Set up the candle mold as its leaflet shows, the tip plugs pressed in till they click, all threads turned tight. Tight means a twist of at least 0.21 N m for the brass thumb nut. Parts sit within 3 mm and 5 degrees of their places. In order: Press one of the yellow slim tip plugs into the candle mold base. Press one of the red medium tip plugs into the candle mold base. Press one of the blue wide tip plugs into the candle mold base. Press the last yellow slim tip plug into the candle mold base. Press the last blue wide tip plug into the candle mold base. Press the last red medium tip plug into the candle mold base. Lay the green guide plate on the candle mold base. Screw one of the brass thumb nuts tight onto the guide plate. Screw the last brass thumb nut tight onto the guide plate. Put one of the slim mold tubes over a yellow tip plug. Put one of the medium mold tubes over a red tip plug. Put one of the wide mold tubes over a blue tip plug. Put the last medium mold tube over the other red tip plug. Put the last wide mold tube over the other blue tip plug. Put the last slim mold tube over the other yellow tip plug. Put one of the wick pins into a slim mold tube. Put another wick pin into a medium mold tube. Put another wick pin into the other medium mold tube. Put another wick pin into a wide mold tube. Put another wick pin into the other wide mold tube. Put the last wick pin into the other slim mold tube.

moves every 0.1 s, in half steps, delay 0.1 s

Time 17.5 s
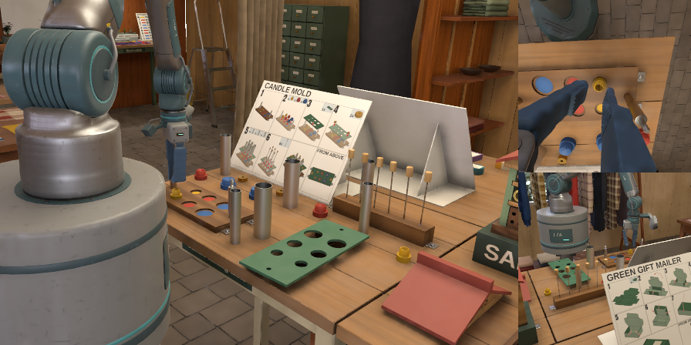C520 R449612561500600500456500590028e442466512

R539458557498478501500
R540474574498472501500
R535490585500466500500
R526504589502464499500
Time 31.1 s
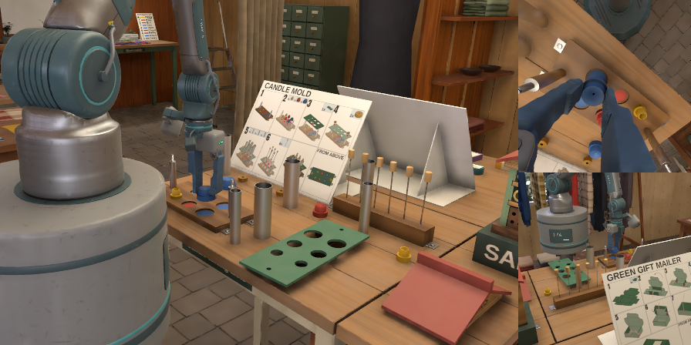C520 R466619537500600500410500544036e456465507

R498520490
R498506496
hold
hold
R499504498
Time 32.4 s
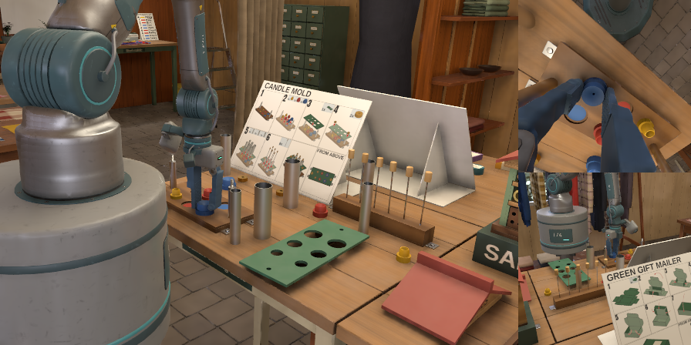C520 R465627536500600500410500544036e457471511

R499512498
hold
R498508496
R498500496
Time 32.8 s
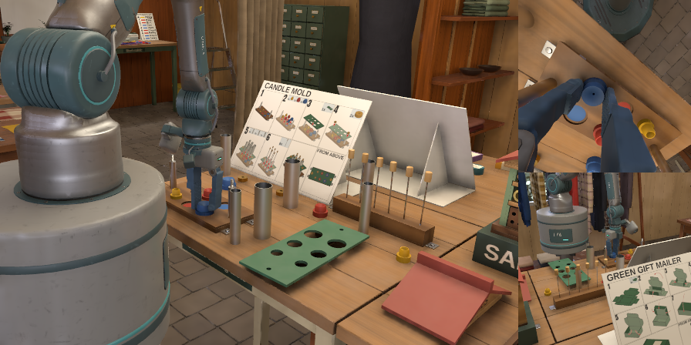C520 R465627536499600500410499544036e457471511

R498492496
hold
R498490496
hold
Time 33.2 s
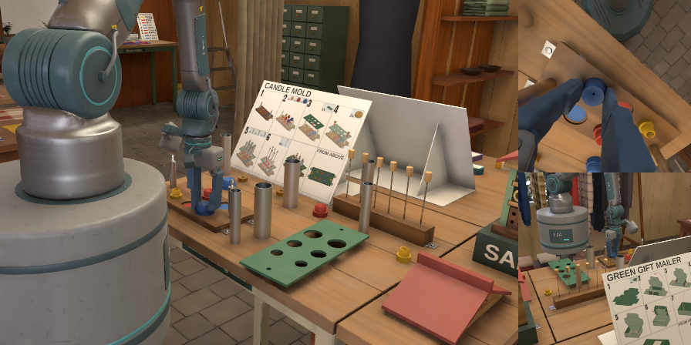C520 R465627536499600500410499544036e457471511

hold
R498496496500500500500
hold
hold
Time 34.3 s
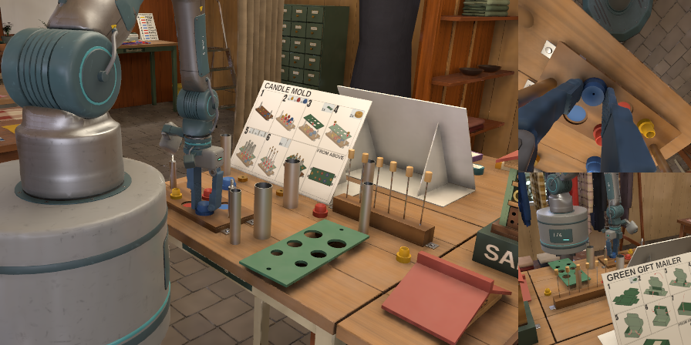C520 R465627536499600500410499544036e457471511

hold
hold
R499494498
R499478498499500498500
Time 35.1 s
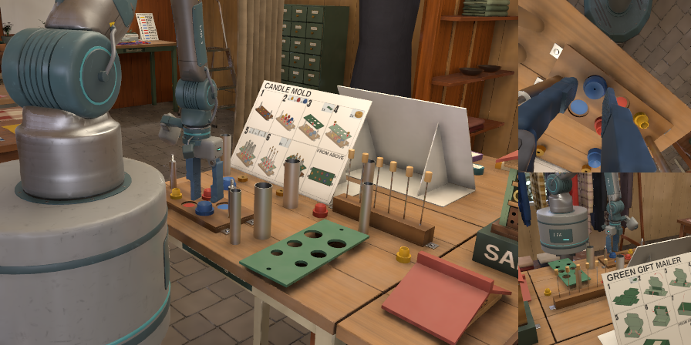C520 R465617536500600500410500544044e454461504

R527408487500498500500
R547420478
R565440469498496501500
R583464461498494501500
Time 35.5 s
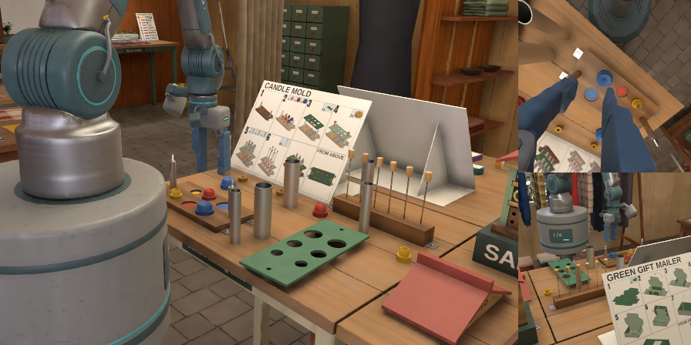C520 R473599533500600501410500543044e456450490

R595480458500494500500
R600494454500494500500
R600504454499492498500
R597510453499492498500
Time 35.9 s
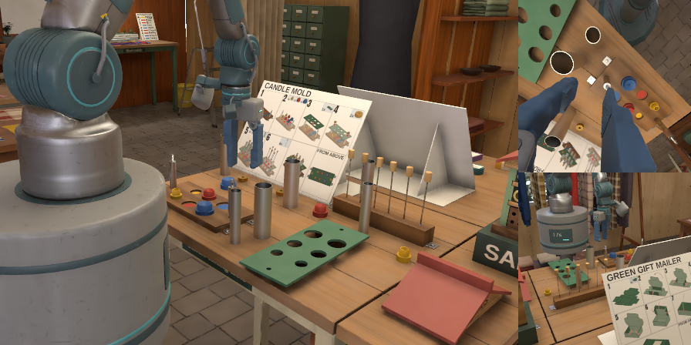C520 R494596524499600501408499538044e467450483

R598510455499494498500
R599508452499494498500
R600508454499494498500
R600510454499494498500
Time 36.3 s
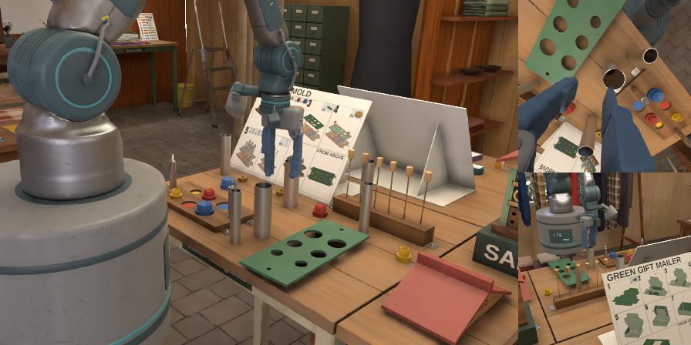C520 R515598514499600501406499533044e479454478

R600512454499492498500
R600512454499492498500
R600514454499494498500
R600518454499494498500
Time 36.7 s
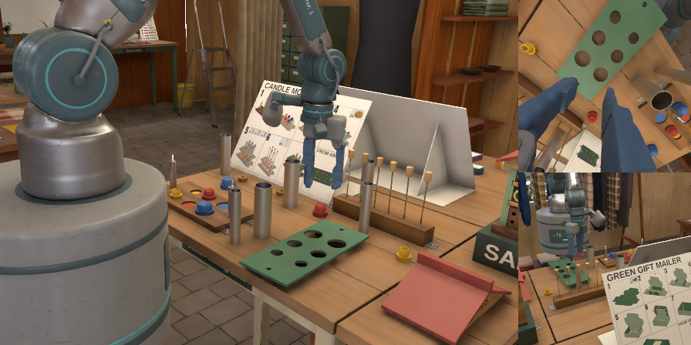C520 R540601504499600500404499528044e492460473

R598520455499494498500
R596524455499494498500
R594530456499494498500
R593538457499494498500
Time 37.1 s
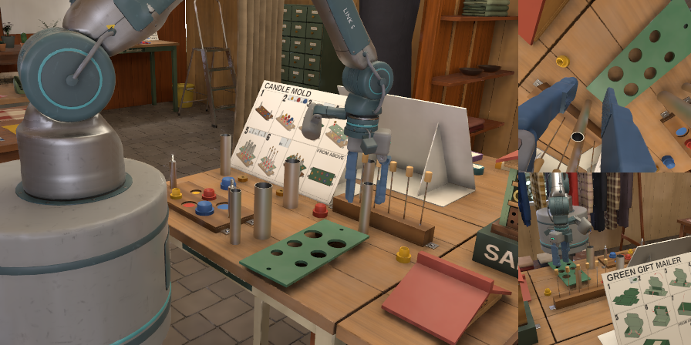C520 R558605496499600500403499524044e504471468

R583546461499494498500
R566554470500494496500
R545554479
R524544490
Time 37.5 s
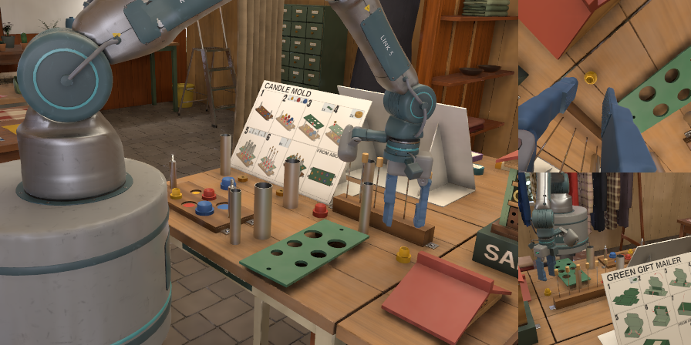C520 R575616489499600500402499519044e514484465

R509530496499500498500
R500514500
hold
hold
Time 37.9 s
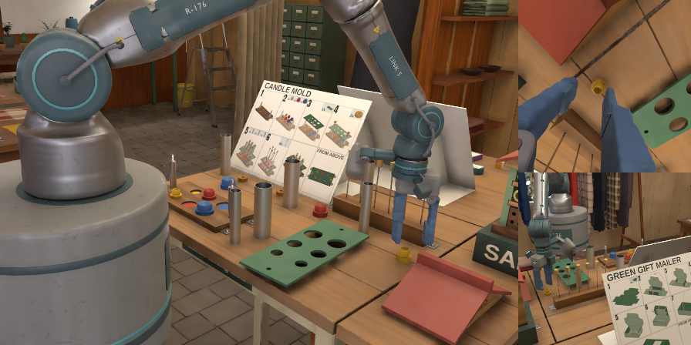C520 R577622488500600500402500519044e516488465

R497498499
R497500499
R500506500
R500514500
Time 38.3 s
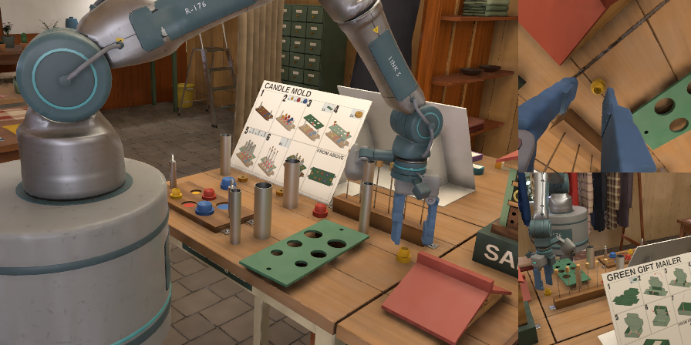C520 R577622488500600500402500519044e516488465

R498522501
R497526499
R499522498
R499514498
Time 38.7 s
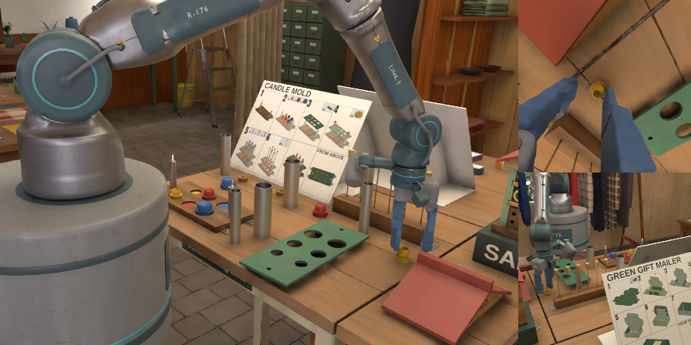C520 R577628488500600500402500519044e518492466

R500508500
R500502500
hold
R499498498
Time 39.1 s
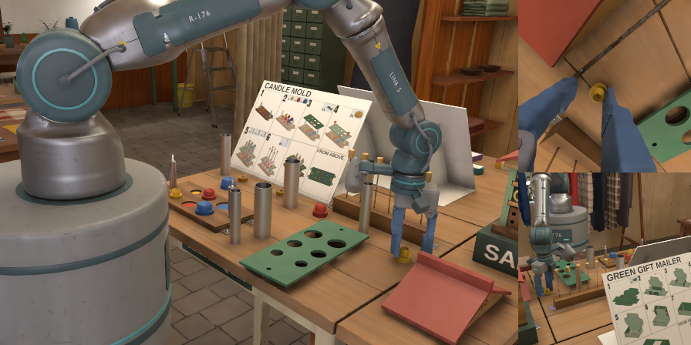C520 R578630488500600500402500519044e518493466

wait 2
R498498501500500500460
R498498501500500500460
R497498499500500500460
R497498499500500500460
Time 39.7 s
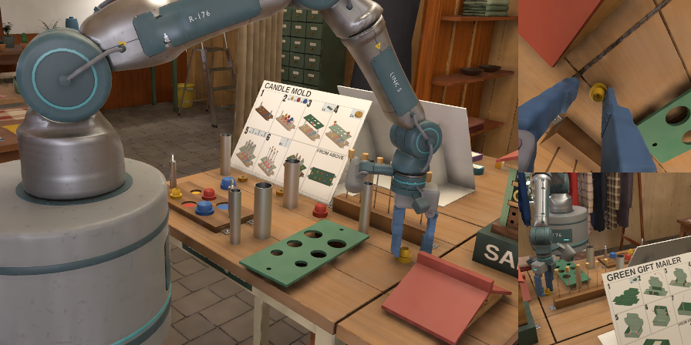C520 R578630488500600500402500519022e518493466

R499498498500500500477
hold
R497496499
R497484499
R494468502
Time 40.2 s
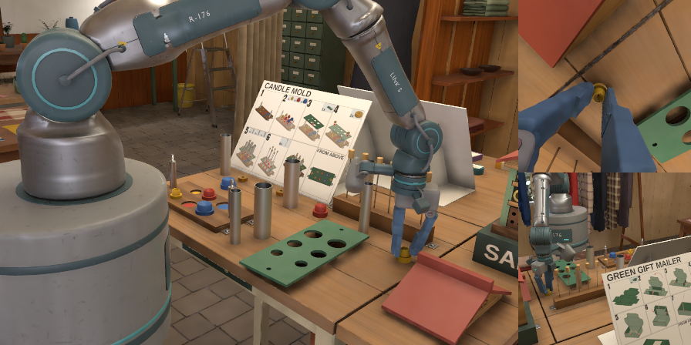C520 R578629488500600500402500519019e518493466

R484454509
R467450520500498500500
R447452535
R429458547500496500500
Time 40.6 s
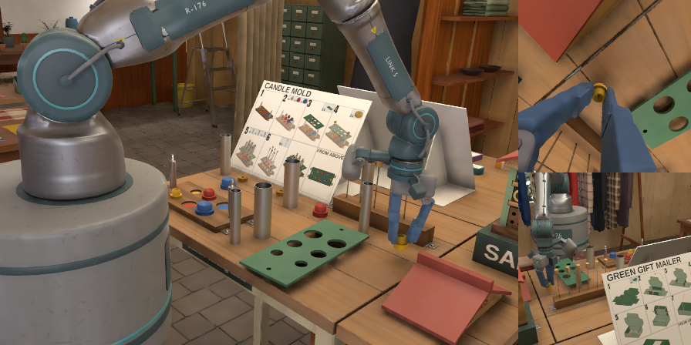C520 R573620491500600500402500519019e513483468

R420468553
R415474555501496502500
R413480556
R413484556501496502500
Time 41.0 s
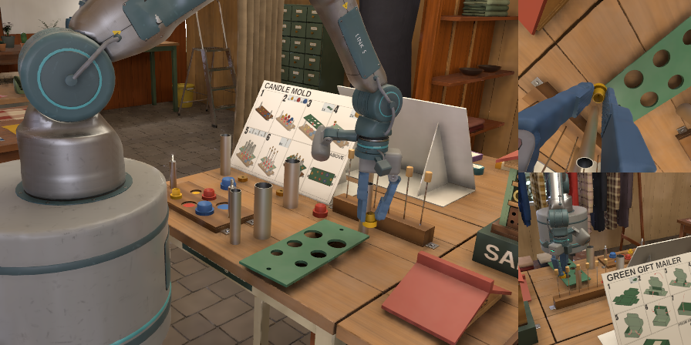C520 R556614502501600500401501516019e503473475

R413488556
R413490556501496502500
R413490556501496502500
R413492556501496502500
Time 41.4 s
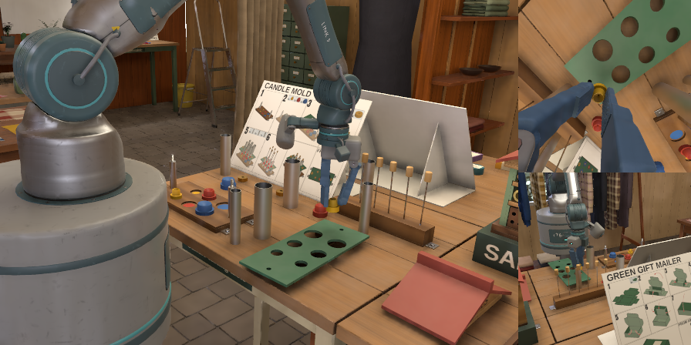C520 R535612516500600500401500513019e493468483

R413494556500496500500
R412496554
R413496556501496502500
R415496555
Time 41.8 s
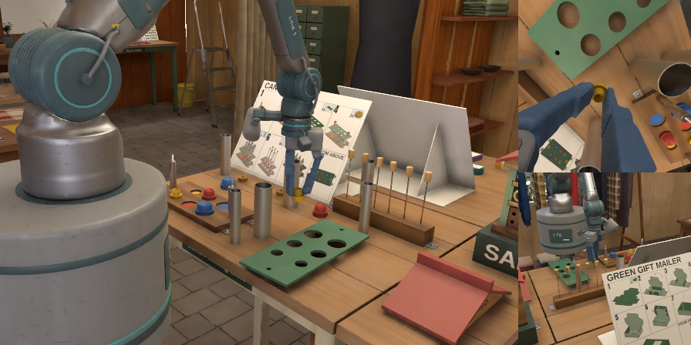C520 R516611529501600499401501510019e482466492

R415496555503496501500
R413498556503496501500
R413500556501496502500
R413500556501496502500
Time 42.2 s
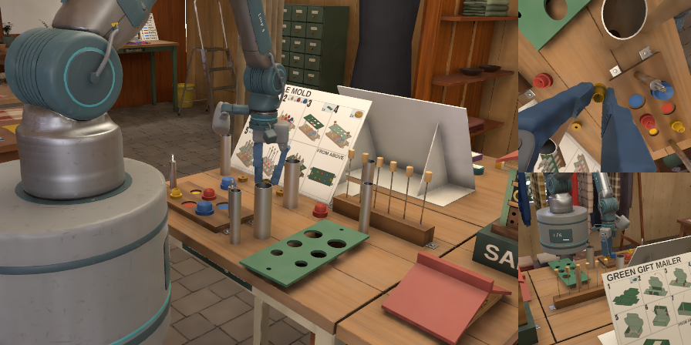C520 R500611540500600500400500508019e471465500

R415502555501496502500
R415504555500496500500
R415506555
R413508556503496501500
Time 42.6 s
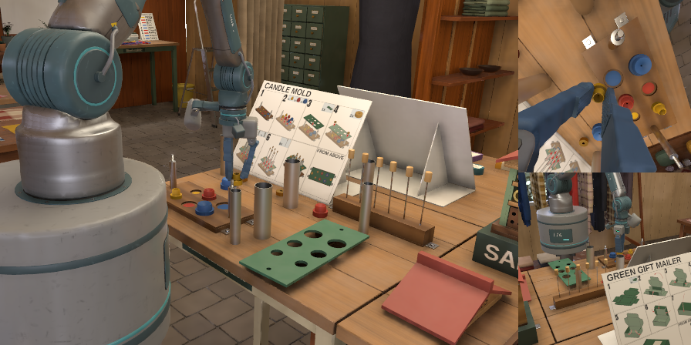C520 R481613552501600499400501505019e459467507

R415514555503496501500
R419520551501496502500
R433524543
R448528530503498501500
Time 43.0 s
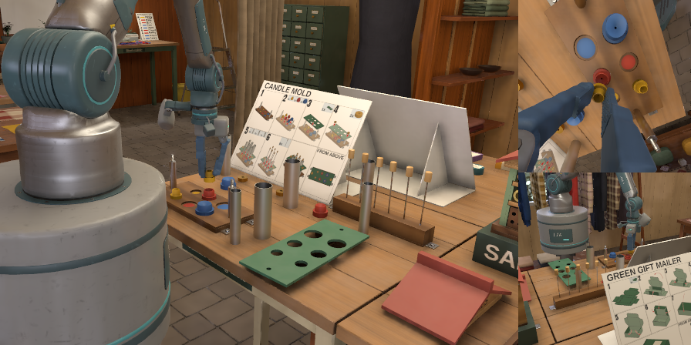C520 R463617564500600499400500503019e449473515

R470528517
R486522508
R496510500
R497500499
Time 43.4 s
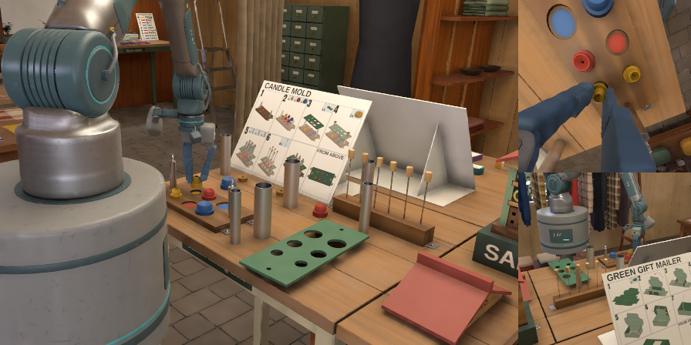C520 R457622567500600500400500502019e447477518

hold
hold
R498504496
R498510496
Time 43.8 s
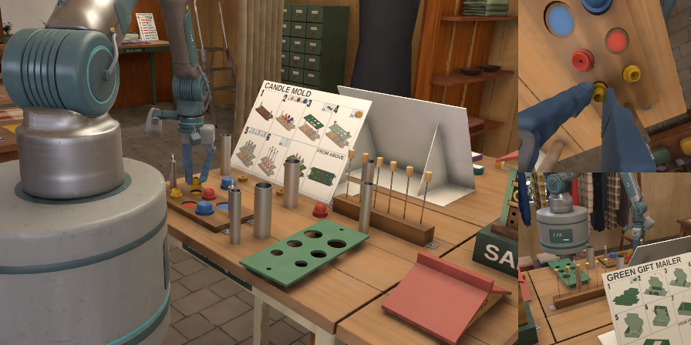C520 R457623567500600500400500502019e447477518

R499512498
R499510498
R499508498
R499506498
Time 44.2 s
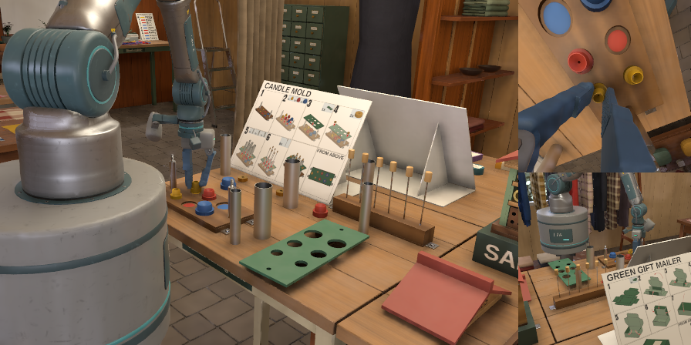C520 R457626567500600500400500502019e448479520

R499506498
R498508496
R498510496
R498514496
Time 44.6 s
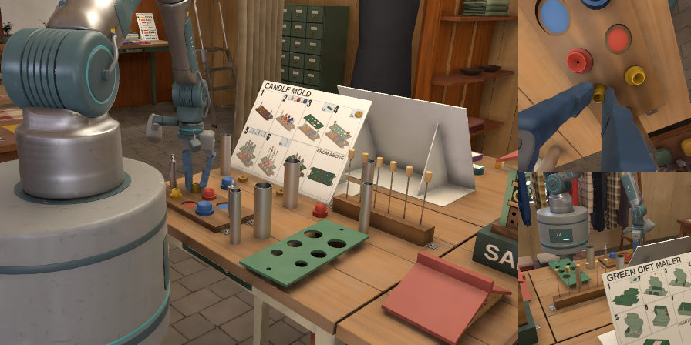C520 R457627567500600501400500502019e448480520

hold
R498510496
R498502496
R498494496
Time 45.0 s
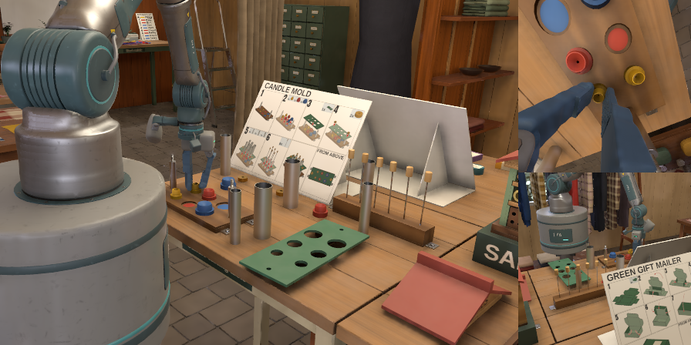C520 R457627568500600500400500502019e448480520

hold
R498492496
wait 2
R498496496500500500500
hold
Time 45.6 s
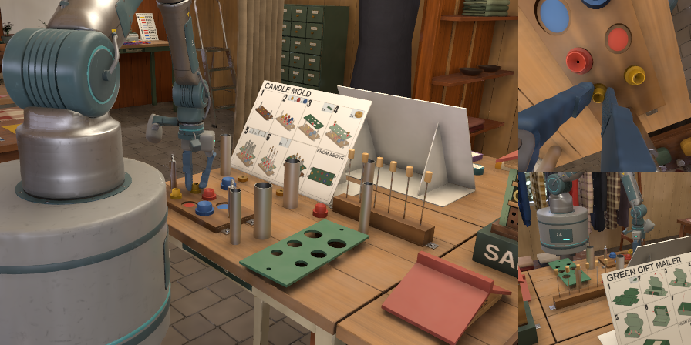C520 R457627568500600500400500502019e448480520

hold
hold
R499498498
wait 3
R499498498500500500510
R499498498500500500509
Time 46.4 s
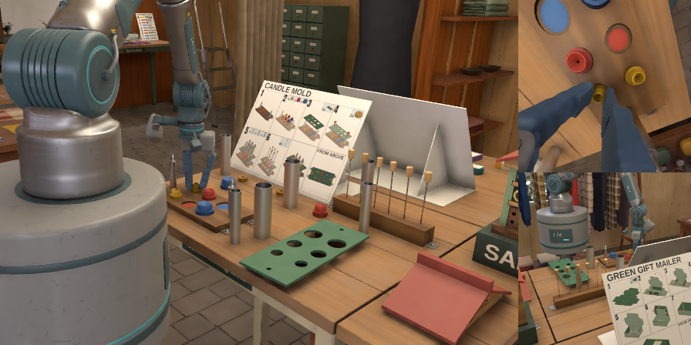C520 R457627568499600500400499502019e448480520

hold
hold
R499494498
R497482497
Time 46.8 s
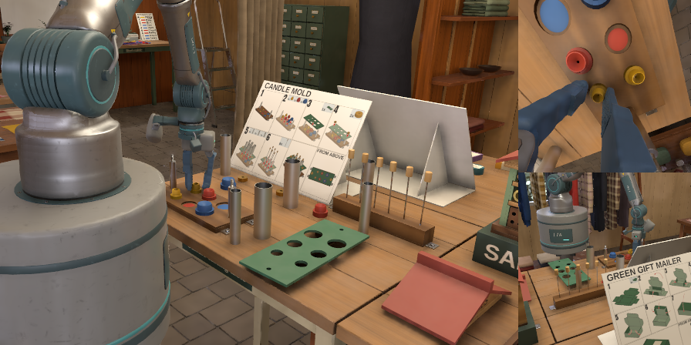C520 R457627568499600500400499502028e448480520

R497468497499500498500
R499452498
R503446503
R514448514
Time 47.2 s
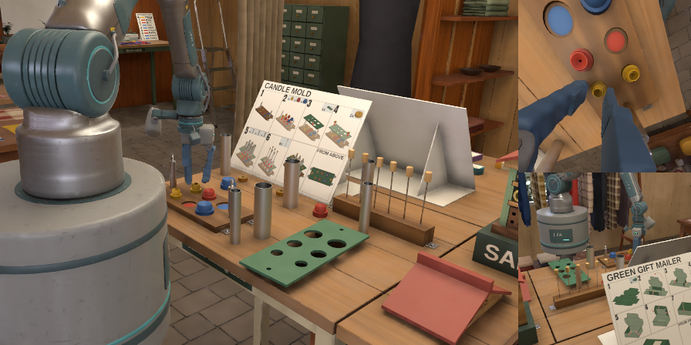C520 R457618568500600500400500502028e447474516

R526460526
R542474543
R553490554
R555506559
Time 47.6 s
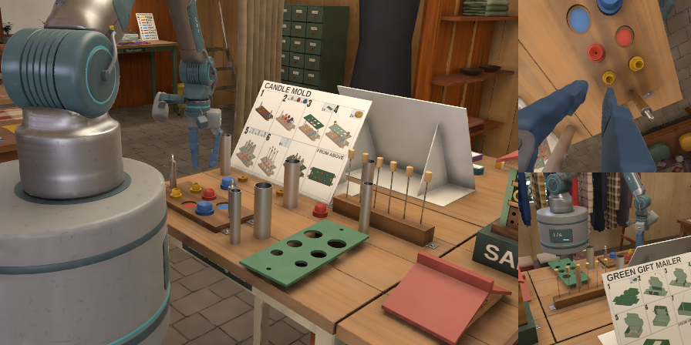C520 R464612575500600500400500502028e451475517

R552518556
R539530542
R526536526
R513532510
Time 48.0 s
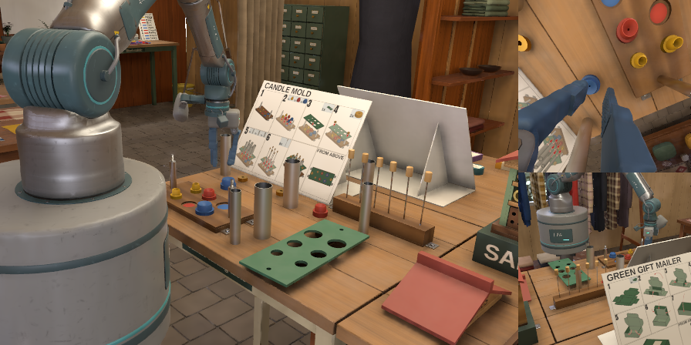C520 R474618586499600499400499502028e456487522

R503522503
hold
hold
R499498498
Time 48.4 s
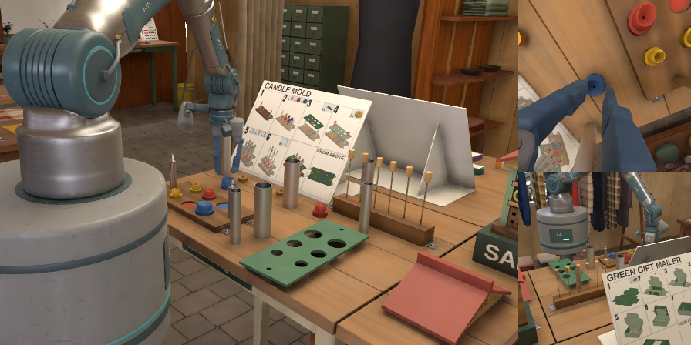C520 R475622587500600499400500502028e456489523

hold
R499500498500500500522
R498506496
R498510496
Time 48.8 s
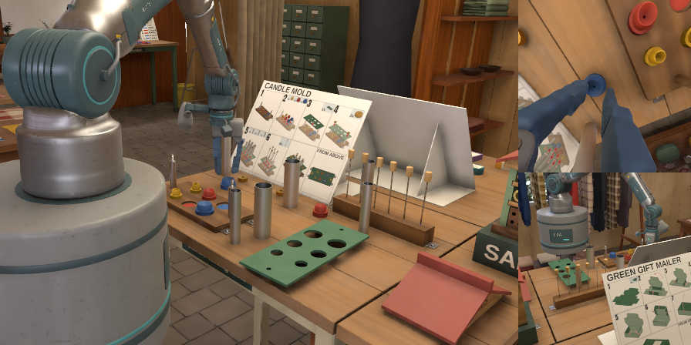C520 R475622588500600499400500502028e456490523

R499506498
R497502499502500499500
R497512499
R499520498
